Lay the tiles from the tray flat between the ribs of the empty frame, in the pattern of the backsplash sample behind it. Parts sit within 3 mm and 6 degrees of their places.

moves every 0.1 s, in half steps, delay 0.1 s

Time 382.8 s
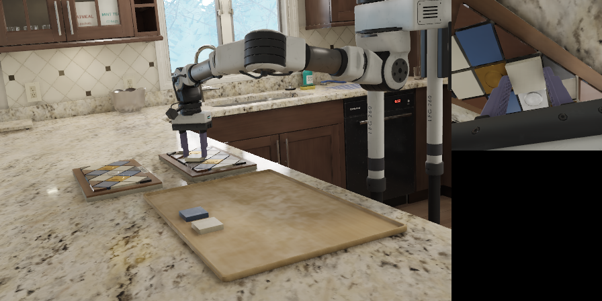C512 R471578603500600501406500535049e523505530

hold
R500506500
R500512500
R500512500
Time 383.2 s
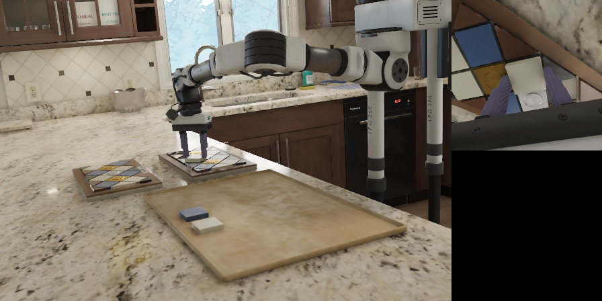C512 R471579603500600501406500535049e523506529

R500510500
R500508500
R500506500500500500510
R500502500500500500505
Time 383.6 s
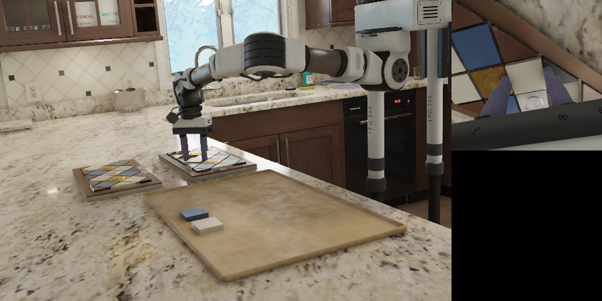C512 R471581603500600501406500535049e523506529

hold
hold
hold
hold
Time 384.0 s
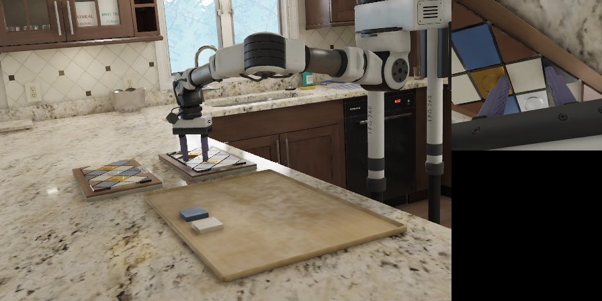C512 R471581603500600501406500535054e523507530

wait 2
R500492500
R500484498500498500500
R501476484500494500500
R501474468500488500506
R503476442500482500500
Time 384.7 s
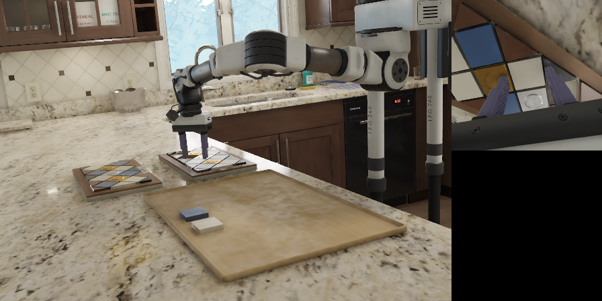C512 R471577600500600501405500532054e525504527

R506482420500480500500
R506490402500480500500
R507494392500480500500
R507498386500480500500
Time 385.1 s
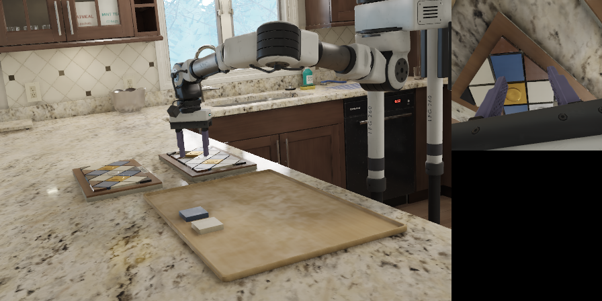C512 R472574586500600501402500520060e531502518

R507500384500480500500
R507500384500480500500
R507500386498478500500
R507500386498478500500
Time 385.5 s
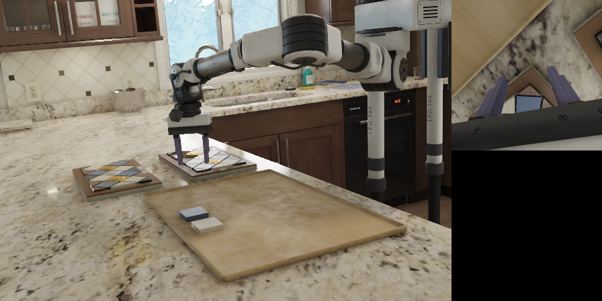C512 R473574562500600501400499505060e544500505

R507500386500480500500
R507500384500480500500
R507502386500480498500e546510468
R507502386500480498500e541512472
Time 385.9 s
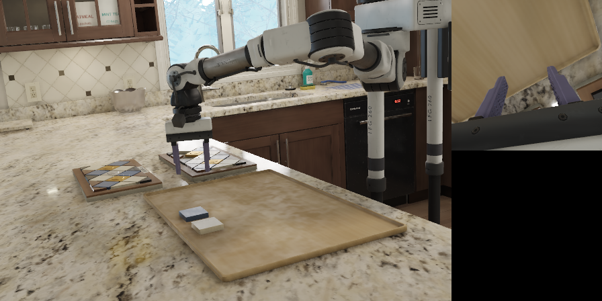C512 R475574534499600501401499488060e557501495

R507502386500480500500e539510476
R507502386498478500500e537508480
R507506388498478500500
R507512400500480500500
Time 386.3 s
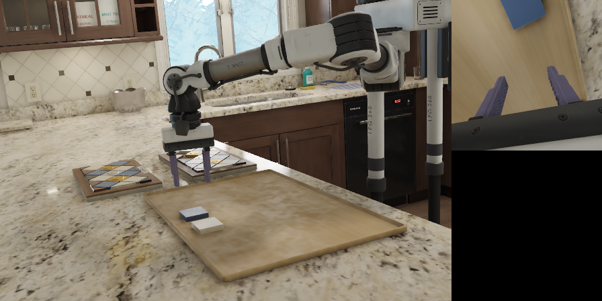C512 R476574510500600501404500473060e565503491

R506518414500480500500
R505520440500484500500
R502518462498488500500
R501510482
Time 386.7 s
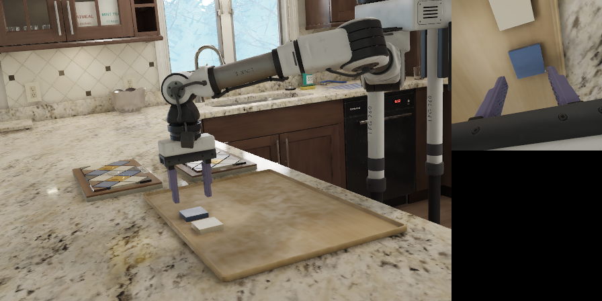C512 R477578495500600501408500462060e567506489

hold
hold
hold
R498510500
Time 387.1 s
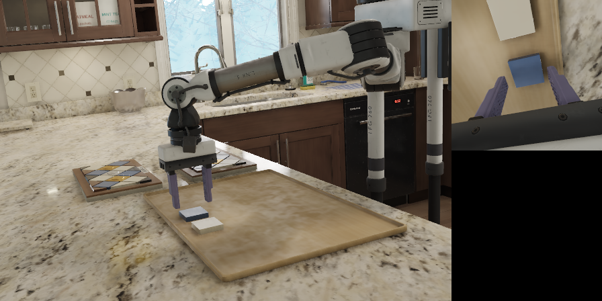C512 R477579493500600501409500459060e567506489

R498518500500498500500
R500520502
R500516500
R500512500
